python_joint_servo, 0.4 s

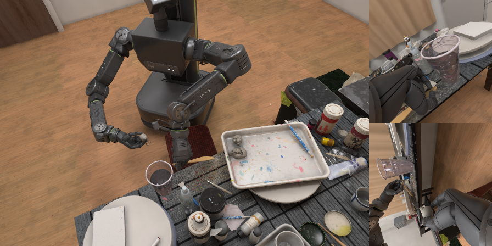R joints 56 19 -58 72 137 -54 65, 539 85 18, -40 79 47, 39 61 -69, 11, tips 13 27 104, 12 63 106, 5 37 54, -9 36 47, -19 35 43. L joints -52 137 48 89 81 -58 91, 640 287 59, 16 -20 -97, -78 -63 0, 0, tips 15 -30 90, 16 -48 91, 5 -38 54, -8 -35 48, -18 -34 44. Torso joints 162. Camera 1023 529 859, -56 -27 -78, -35 93 -8
right.servo_j([0.975, 0.338, -1.019, 1.250, 2.388, -0.939, 1.136])
right.gripper.move(0.011)
right.move_thumb(0.013, 0.027, 0.104)
right.move_index(0.012, 0.063, 0.106)
right.move_middle(0.005, 0.037, 0.054)
right.move_ring(-0.009, 0.036, 0.047)
right.move_little(-0.019, 0.035, 0.043)
left.servo_j([-0.911, 2.390, 0.846, 1.545, 1.406, -1.013, 1.585])
left.gripper.move(0.000)
left.move_thumb(0.015, -0.030, 0.090)
left.move_index(0.016, -0.048, 0.091)
left.move_middle(0.005, -0.038, 0.054)
left.move_ring(-0.008, -0.035, 0.048)
left.move_little(-0.018, -0.034, 0.044)
torso.move(0.162)

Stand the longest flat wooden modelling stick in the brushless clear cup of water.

right.servo_j([0.973, 0.337, -1.019, 1.248, 2.388, -0.940, 1.133])
right.gripper.move(0.000)
right.move_thumb(0.014, 0.035, 0.102)
right.move_index(0.013, 0.054, 0.104)
right.move_little(-0.018, 0.035, 0.043)
left.servo_j([-0.884, 2.152, 0.982, 1.657, 1.316, -0.736, 1.791])
left.gripper.move(0.001)
left.move_thumb(0.015, -0.033, 0.088)
left.move_index(0.016, -0.044, 0.089)
left.move_ring(-0.008, -0.035, 0.049)
torso.move(0.163)
